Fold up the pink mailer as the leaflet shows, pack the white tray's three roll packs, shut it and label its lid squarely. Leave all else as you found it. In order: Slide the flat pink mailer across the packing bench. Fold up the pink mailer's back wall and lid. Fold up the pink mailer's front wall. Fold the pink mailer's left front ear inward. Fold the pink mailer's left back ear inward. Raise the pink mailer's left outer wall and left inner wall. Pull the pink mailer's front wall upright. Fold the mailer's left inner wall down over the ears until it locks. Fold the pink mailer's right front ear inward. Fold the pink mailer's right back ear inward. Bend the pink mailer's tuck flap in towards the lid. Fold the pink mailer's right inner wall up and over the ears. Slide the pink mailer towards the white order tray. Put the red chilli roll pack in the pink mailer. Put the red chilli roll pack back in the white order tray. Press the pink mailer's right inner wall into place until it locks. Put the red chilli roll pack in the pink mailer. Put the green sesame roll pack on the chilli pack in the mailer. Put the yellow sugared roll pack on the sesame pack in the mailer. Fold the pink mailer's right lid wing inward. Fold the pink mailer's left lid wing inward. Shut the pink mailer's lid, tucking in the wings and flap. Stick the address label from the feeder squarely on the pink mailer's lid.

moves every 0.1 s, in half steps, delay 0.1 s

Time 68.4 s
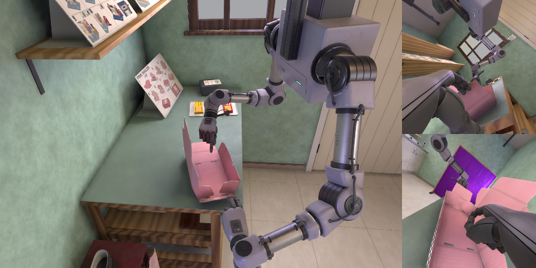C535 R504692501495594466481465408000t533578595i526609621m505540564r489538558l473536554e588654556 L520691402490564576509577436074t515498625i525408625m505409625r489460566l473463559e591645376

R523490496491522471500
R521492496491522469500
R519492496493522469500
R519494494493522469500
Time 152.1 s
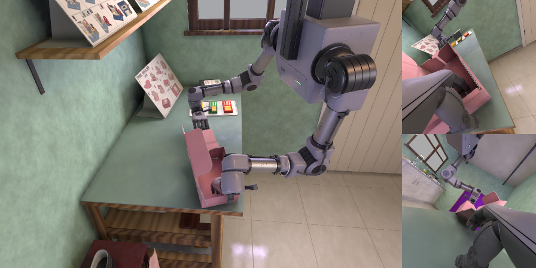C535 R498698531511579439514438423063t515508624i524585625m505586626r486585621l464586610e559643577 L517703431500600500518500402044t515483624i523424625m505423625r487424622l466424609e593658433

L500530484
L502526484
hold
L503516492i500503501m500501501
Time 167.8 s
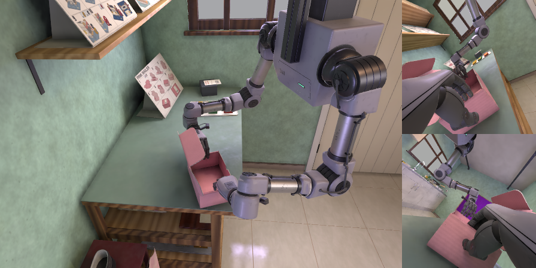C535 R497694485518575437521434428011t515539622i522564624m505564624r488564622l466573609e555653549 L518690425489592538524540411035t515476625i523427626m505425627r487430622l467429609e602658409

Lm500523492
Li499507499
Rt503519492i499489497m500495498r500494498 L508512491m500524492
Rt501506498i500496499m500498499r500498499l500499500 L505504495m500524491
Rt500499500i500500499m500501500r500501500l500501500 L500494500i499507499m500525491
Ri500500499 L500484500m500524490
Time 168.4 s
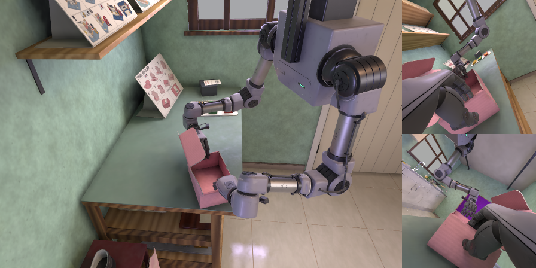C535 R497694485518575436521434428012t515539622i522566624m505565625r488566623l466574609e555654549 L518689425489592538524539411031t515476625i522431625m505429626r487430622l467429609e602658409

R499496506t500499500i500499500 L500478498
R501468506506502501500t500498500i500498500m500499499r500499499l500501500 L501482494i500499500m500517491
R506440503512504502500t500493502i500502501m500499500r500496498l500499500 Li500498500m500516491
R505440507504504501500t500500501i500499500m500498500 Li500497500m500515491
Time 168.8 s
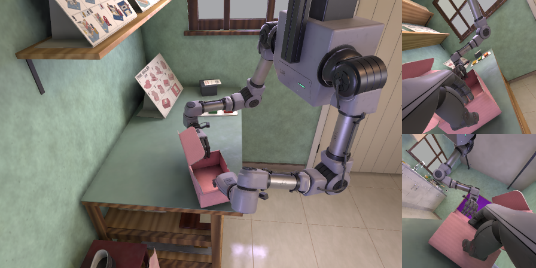C535 R497691484517576438521436426017t515537622i523570625m505568625r487569623l466576609e556653550 L518686426490593537524538411026t515476625i522435625m505434625r487430622l467429609e601658411

R500458508491502496500t501509498i500494499m500496499 Li500497500m500514492
R496480509t502518494i499489498m500494498r500494498 Li500497501m500513493
R497492507494502499500t501511496i499491498m500495498
Rt501506498i500494499m500497499r500495498 Lm500514493
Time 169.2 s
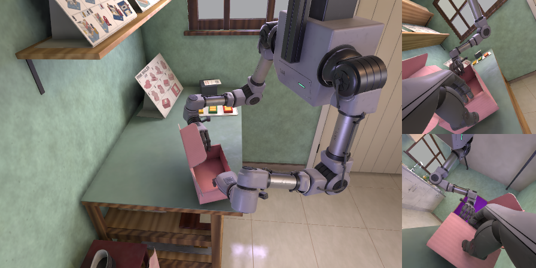C535 R498683485518575437520434427017t515537623i523571625m505567625r487569623l466577609e558652554 L518686426490592537524538411029t515476625i522431625m505432625r487430622l467429609e601658411

Rt501505498i500495499 Li500499500
Ri500496499m500498499r500496499 L501502494m500514493
R497508504 L501496494
R499518504t501507498i500494499m500497499 L501488494m500514493
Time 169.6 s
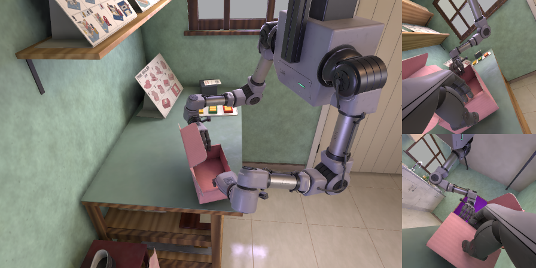C535 R498684485517575436520434428018t515536623i523571625m505567625r487569623l466577609e558652555 L518686426490592537524538411030t515476625i523430625m505431625r487430622l467429609e601658411

R500524502t501509497i499493498r500495498 L503484494
R499524504t501509497i499493498m500496498r500495498 L501484494m500513494
R497526504t501506498m500495498r500495498l500498500 L501488494m500512495
R497526504t501504499i500495499l500498500
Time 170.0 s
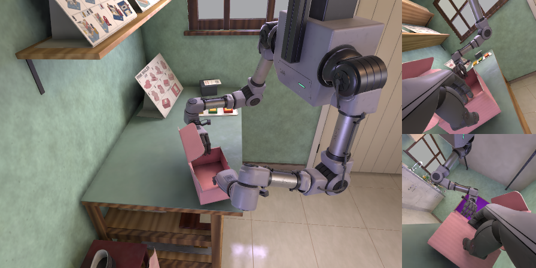C535 R498688485517574436520433428012t516541621i522569624m505567625r487568622l466575609e558653553 L518683426490593537524538411030t515476625i523430625m505432624r487430622l467429609e601658410

R499522504t500502499l500497500 Lm500511495
R499518506t500502500i500495500
R499516506t500501500i500496500l500498500 Lm500511495
R497516504502500500500i500497500m500496499r500497499
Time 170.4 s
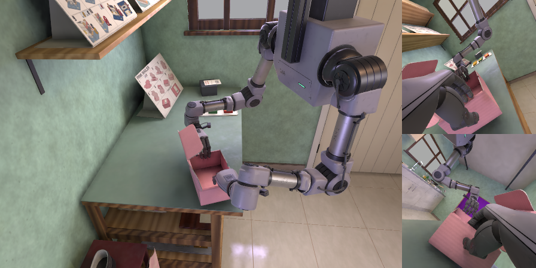C535 R498692484517574435519433428011t516541621i522568624m505567625r487567622l466574609e557653551 L518682426490593536524538411030t515476625i523429625m505431625r487430622l467429609e601658410

R500506498514500503500t500500499i500499500m500499500r500499500l500499500 Li500501500
R501494494525500507500i500500499m500501500r500501500l500501500 Lm500511496
R501492496533502508500t500499500i500501499 Lm500510496
R500496498531502508500t500498500i500501499m500500499r500501500l500502500 Lm500508497
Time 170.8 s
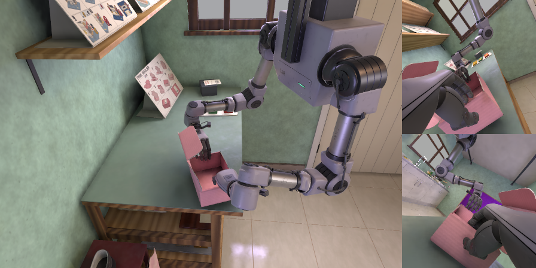C535 R498693484515582444522442421013t516541621i523570625m505568626r487569623l466574609e558654548 L518682426490593536524538411028t515476625i523430625m505435624r487430622l467429609e601658410

R500498502521500506500t500498501m500500499l500502500 Lm500506498
Rt500496500i500502500m500501499r500502499l499504500 Lm500505498
Rt500489502i501506501m500504499r500504499l499505500 Lm500503498
R500500502t499486502i501507501m500504499r500504499l499503500 Lm500502498
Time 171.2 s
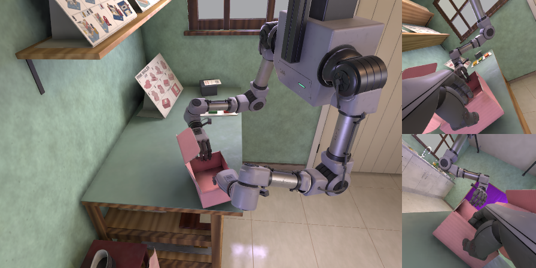C535 R498693484512588455523453415020t516538621i523573624m505572625r487572622l466578609e561655545 L518682425490593536524537411028t515476625i522430625m505435624r487430622l467429609e601658410

Rt499487503i501506501r500502499l500499500 Lm500501499
Rt500491501i500501500m500501500 Lm500499500
Ri500498500m500499501r500499500l501497500 Lm500496502
Rt500497500i500497500m500498501r500499500 Lm500494503
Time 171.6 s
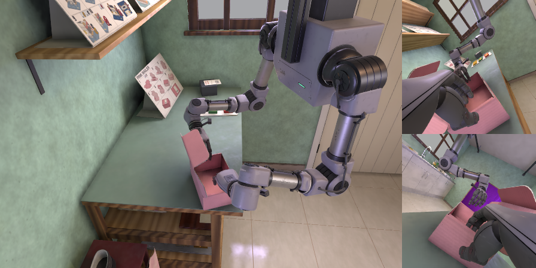C535 R498693484512588455523453415039t515523624i523579625m505575625r487575621l465578609e561655545 L518682425490593536524537410028t515476625i522430625m505436623r487430622l467429609e601658409

R500500498i500497500m500498500l501497500 L502506500
R501502494r500499500 L502514500
R503502493i500497500 L504518499m500499500
R503502493l500499500 L502520498
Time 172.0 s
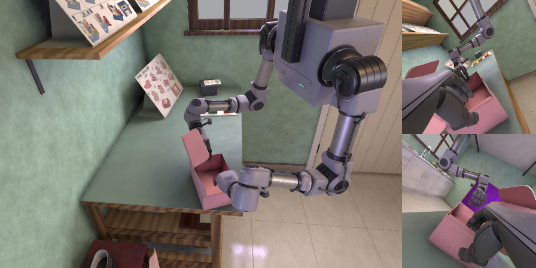C535 R498694484512588455523453415038t515521624i523575625m505573625r487574621l466575609e561655545 L518684425490593536524537411030t515476625i522430625m505431626r487430622l467429609e601658410

R502500490i500498500 L502520498
R502500490 L504522499
R501500494 L504516499
hold
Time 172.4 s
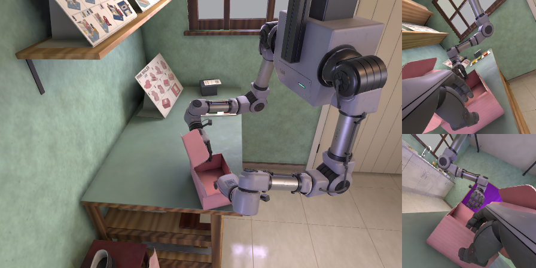C535 R498694482512588455523453415037t515521624i523573625m505573625r487573621l466574609e561656543 L519688425490593536524537411031t515476625i522430625m505430625r487430622l467429609e602658410

L500502500
hold
R500500498
hold
hold
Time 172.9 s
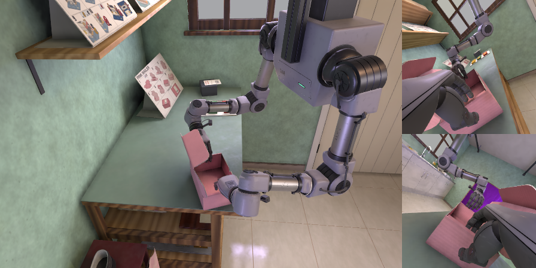C535 R499694482512588455523453415037t515521624i523573625m505573625r487573621l466574609e561656542 L519689425490593536524537411031t515476625i522430625m505430625r487430622l467429609e603658410

R504484501508502502500t500503500i500497500m500497500r500497500l501497500 L500488500
R507470503516502503500t500506499m500498500 L501476494t500501500i500499500m500499500r500499500
R509462506516500503500t500501500i500499500m500499500r500499500l500499500 L511464463502498500500t500505500i500495500m500496500r500496500l499496500
R504466509510500502500t500501500i500499500m500499500r500499500l500499500 L518460430507496503500t500508500i501492500m500492500r499493500l498493500
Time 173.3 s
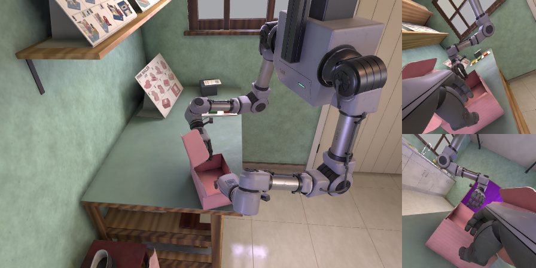C535 R499691482511591459523458412033t515524624i523571625m505571625r487571621l467572609e563656542 L519687424490593536524537411031t515476625i523430625m505430625r487430622l467429609e603658409

R499480516t501510498i500494499m500497499 L510460416515488507500t500509500i501491500m500491500r499491500l498491500
R495494526502500500500t500499500i500499500m500499500 L497466422522482510500
R493508523t500497500 L486472434526478513500
R498516512 L483476442526476513500
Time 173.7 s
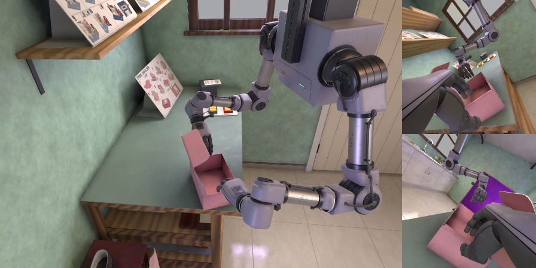C535 R500686485510593463523462410024t516529623i522567625m505569625r487570621l467571609e563655546 L521679412485590541528544414048t515484625i523421626m505421625r486421622l465420610e611651384

R500520502t500498501 L482478444526474513500
R499522506 L480478445526474513500
R496522509 L480478447526476515500
R496528511 L479480449526476515500
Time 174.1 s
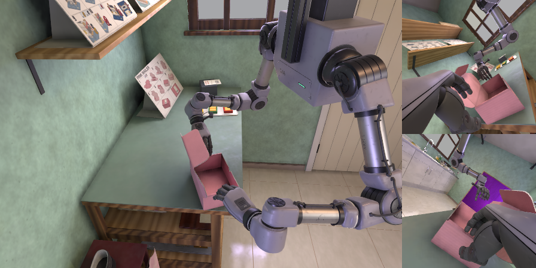C535 R499689487510592463524462411032t515524624i523570625m505571624r487570621l467571609e563655547 L517673399468578554537563432051t515486625i524420625m505420625r486419622l465419609e617641368

R498526508 L479482449526476513500
R499524506m500495502 L481482453522478510500
Ri499494500m500493502 L488488469515486509500
Ri499493499m500492502
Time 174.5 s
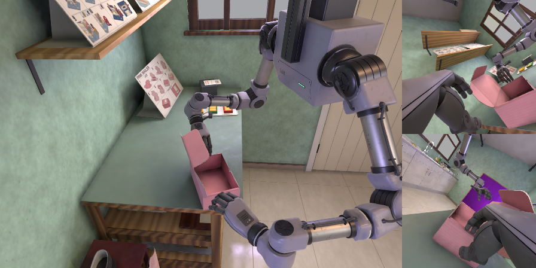C535 R498690488510592461524460412036t515524625i523575626m505575624r487570621l467571609e562654549 L512668389452564560540577450051t515486625i524420625m505420625r486419622l465419609e618636362

Ri499492499m500491502
Ri499491499m500491502
R502524502m500490502
Ri499491498
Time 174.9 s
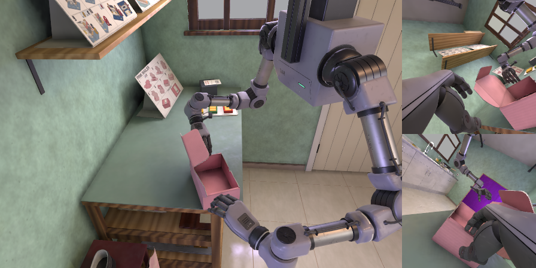C535 R498689488510591461524459412035t515524625i523573626m505573625r487570621l467571609e562654549 L511668388449561560540579453051t515486625i524420625m505420625r486419622l465419609e618635362

Ri499491498m500490502 L502498500
Ri499491498
L502498498
hold
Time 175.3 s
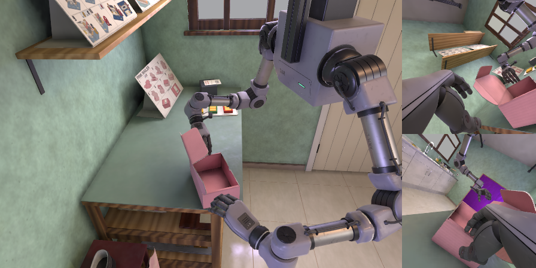C535 R498689488510591460524459412031t515524625i523570626m505569625r487570621l467571609e562654549 L511668388449561560540579453051t515486625i524420625m505420625r486419622l465419609e618635361

hold
hold
Rm500495502
hold
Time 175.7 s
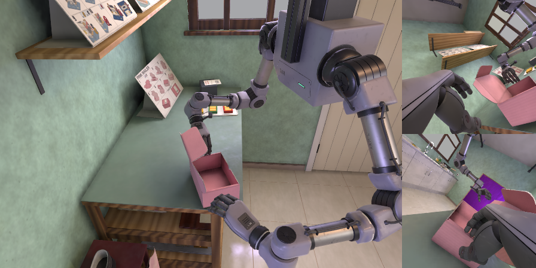C535 R498689488510591460524459412030t515524625i522568625m505568625r487570621l467571609e562654549 L511668388449561560540579453051t515486625i524420625m505420625r486419622l465419609e618635361

Ri500495499m500496503
R502524500
R503518496i500496499m500497503
R505512493
R506504491506502499500m500498503
R511496488506498499500t500502499m500497501r500498500l500498500
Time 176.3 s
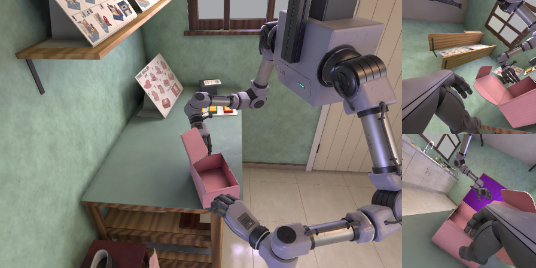C535 R498689488509592462524460411029t515524625i522567625m505568626r487570621l467571609e562655548 L511668388449561560540579453051t515486625i524420625m505420625r486419622l465419609e618635361

R514482480506492501500t500502500i500502501m500501501
R517490477508488502500i500503501m500502499r500499500l500499500
R521510478510486502500m500503498
R518528483511490504500i500502500
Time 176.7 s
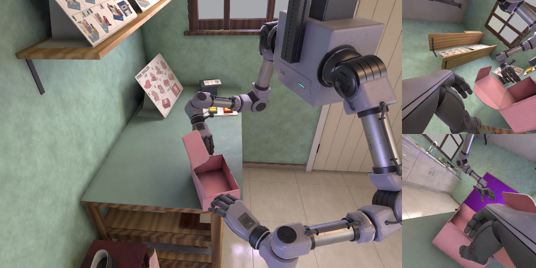C535 R501687485510593465527464411026t515525624i522566625m505566628r487569621l467569609e563656542 L511667388449561560540579453051t515486625i524420625m505420625r486419622l465419609e618635361

R510540492513494505500i500501500
R503544496511498504500
R500544498509500504500
R500534500507500503500
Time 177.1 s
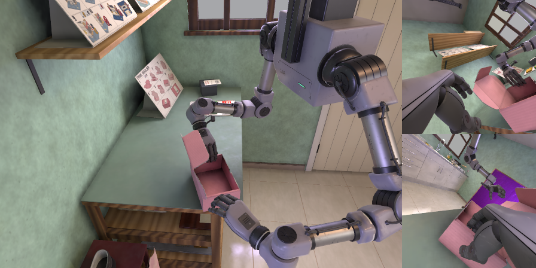C535 R503695482510596474533472410028t515526625i522568625m505568625r487569621l467569609e566658532 L511667388449561560540579453051t515486625i524420625m505420625r486419622l465419609e618635361

R502518500504500501500
hold
hold
Rt500504500i500497500m500496500r500497500l501497500
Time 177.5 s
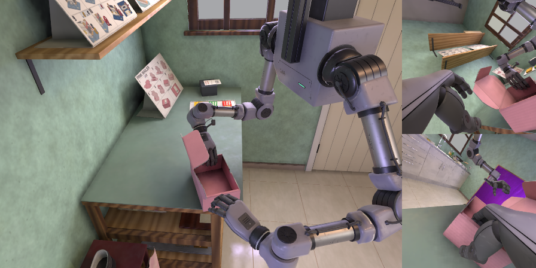C535 R504699483509597477534476409028t515526625i522569625m505568625r487569621l467569609e566658530 L511667388449561560540579453051t515486625i524420625m505420625r486419622l465419609e618635361

Rt500506500i500495500m500495500r500496500l501495500
Ri500499500m500495500r500496500
Rt500505500i500502500m500494500r500496500l501496500
Rt500505500i500502500m500494500r500496500l501496500
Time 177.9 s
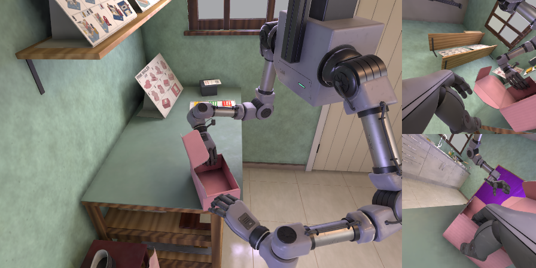C535 R504699482509597477534476409019t515531625i522566625m505563626r488565621l468565609e567658529 L511667388449561560540579453051t515486625i524420625m505420625r486419622l465419609e618635361

Rt500505500i500501500m500500499r500496500l501496500
Rt500505500r500496500l501496500
Rt500501500i500499500m500498500r500496500
Rt500506497i500496499m500495499
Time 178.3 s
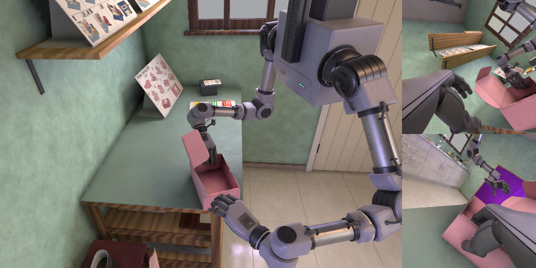C535 R504699483509597477534476409014t515536625i522568625m505561625r488559622l469560609e567658530 L511667388449561560540579453051t515486625i524420625m505420625r486419622l465419609e618635361

Rt501513495i499492498m500494499
Rt502516494i499492498m500494498r500498499
Rr500497499l500499500
Rt501514495m500493498
hold
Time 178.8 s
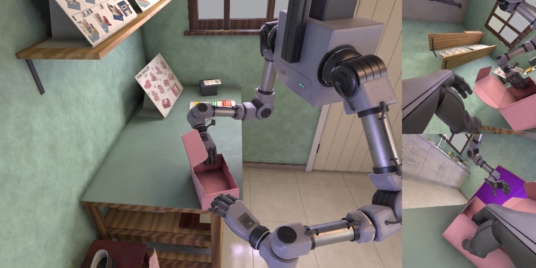C535 R504699483508597477534476409008t515538624i522562624m505560626r488559622l469559609e566658529 L511667388449561560540579453051t515486625i524420625m505420625r486419622l465419609e618635361

Ri500495499l500499500
Rm500493497
hold
B501502496
B503506485
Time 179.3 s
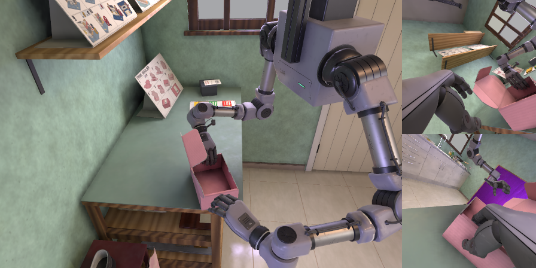C535 R504699483508597477534476409008t515538624i522562625m505559626r488558621l470558609e567658529 L511667388449561560540579453051t515486625i524420625m505420625r486419622l465419609e618635361

B506513469
B510520453
B513526440
B515529432
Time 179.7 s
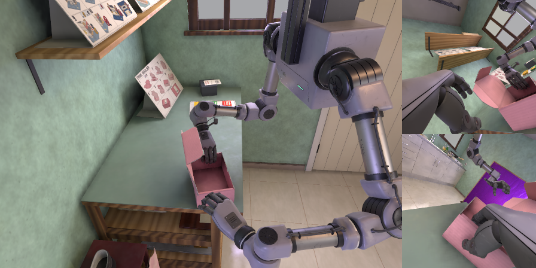C535 R504699485506597476524476406008t515538624i522562625m505559626r488558621l470558609e570658527 L502668390455561565535579450051t515486625i524420625m505420625r486419622l465419609e608635355

B516530427
B516530427
B515529429
B513526439
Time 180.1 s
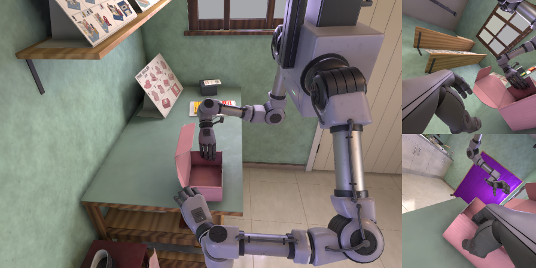C535 R504699490501597476504476403008t515538624i522562625m505559626r488558621l470558609e578658517 L483668398469561573523579443051t515486625i524420625m505420625r486419622l465419609e580635341

B510521451
B507515465
B504507481
hold
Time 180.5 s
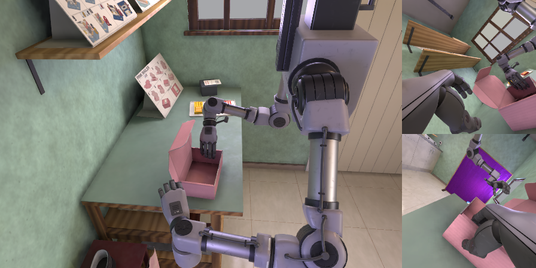C535 R505699493498597476492475403008t515538624i522562625m505559626r488558621l470558609e582658509 L472667404479561576516579441051t515486625i524420625m505420625r486419622l465419609e559635335

hold
hold
hold
hold
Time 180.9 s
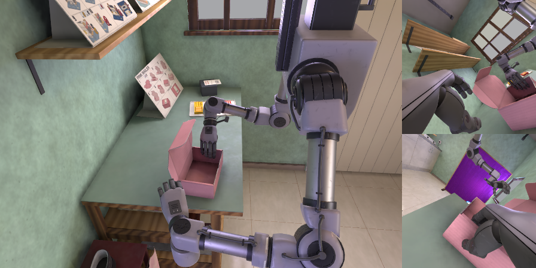C535 R506699494498597476491476403008t515538624i522562625m505559626r488558621l470558609e582658509 L472668405479561576516579441051t515486625i524420625m505420625r486419622l465419609e557635335

hold
R502500516
R502500532
R504500555
R504500571500498500500
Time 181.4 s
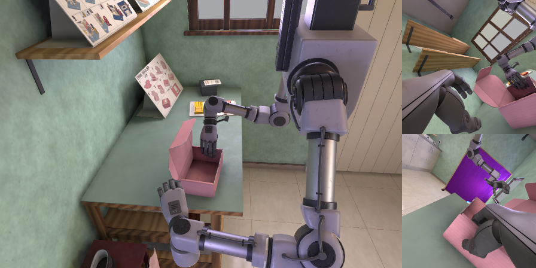C535 R506699496498597476491476403008t515538624i522562625m505559626r488558621l470558609e583658513 L472667404479561576516579441051t515486625i524420625m505420625r486419622l465419609e557635335

R505500585
R505500594
R505500594500498500500
R506500597
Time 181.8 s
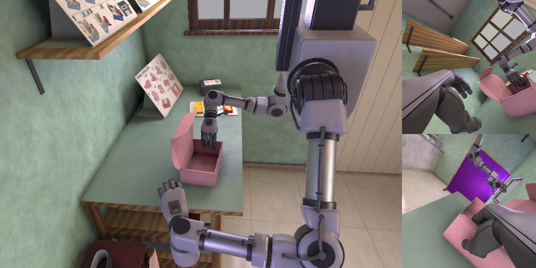C535 R507699513498597476493476403008t515538624i522562625m505559626r488558621l470558609e584654530 L472667405479561576516579441051t515486625i524420625m505420625r486419622l465419609e557635335

R506500597
R505500594t501513495i500495498m500492496l500499500
R506502596500498500500
R505500594
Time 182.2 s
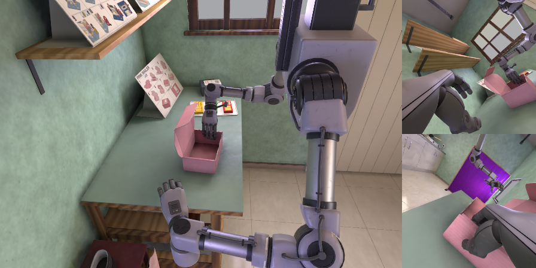C535 R508699533498597476493476403007t515538624i522562624m505559625r488558621l470558609e583647547 L472668404479561576516579441051t515486625i524420625m505420625r486419622l465419609e557635335

R506500596
R506500596502498500500
R505502594
R505500594
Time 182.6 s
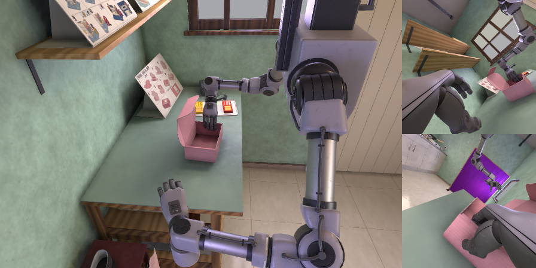C535 R509699552499597475495475403007t515538624i522562624m505558625r488557621l470557609e579640556 L472668405479561576516579441051t515486625i524420625m505420625r486419622l465419609e557635335

R505500585
R506500571500498500500
R502502549
R500502533
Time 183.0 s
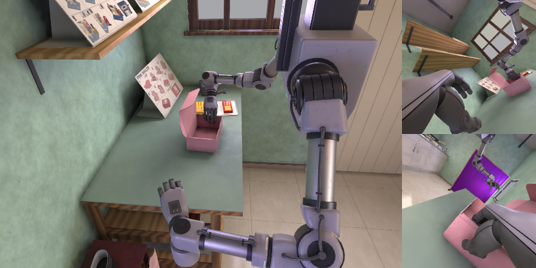C535 R510699568499597475495475403007t515538624i522562624m505558625r488557621l470557609e570634561 L472668405479561576516579441051t515486625i524420625m505420625r486419622l465419609e557635335

R500500516
R501500506
hold
hold
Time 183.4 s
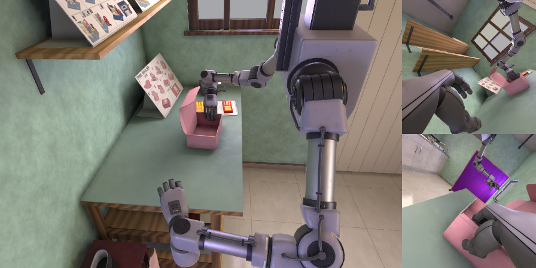C535 R511699574499597475496475403007t516538624i522562624m505558625r488557621l470557609e566633562 L472668405479561576516579441051t515486625i524420625m505420625r486419622l465419609e557635335

Rt500510497i500496499m500494498r500499500
Rt500503499i500499499m500498499
Rt500499500i500501500m500501500r500501500
Rl500501500
Ri500501500m500501500r500501500l500502500
Rt500499500i500501500m500501500r500502500
Rt500497500i500503500m500503500r500503500l499503500
Rt500490500i501507501m500507500r499509500l499507500
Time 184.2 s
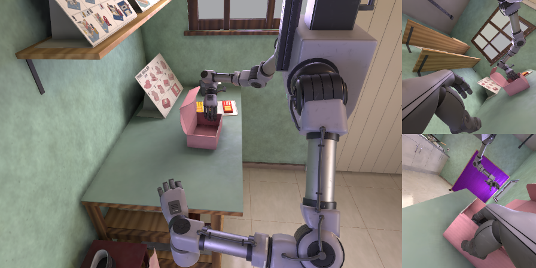C535 R511699574499597476496475403012t516535624i522564624m505561625r488559621l469559609e567633562 L472668405479561576516579441051t515486625i524420625m505420625r486419622l465419609e557635335

Rl499507500
Rl498507500
R500492500t499498500
R500454498500506500500t499496500i500504500m500504500r500504500l499506500
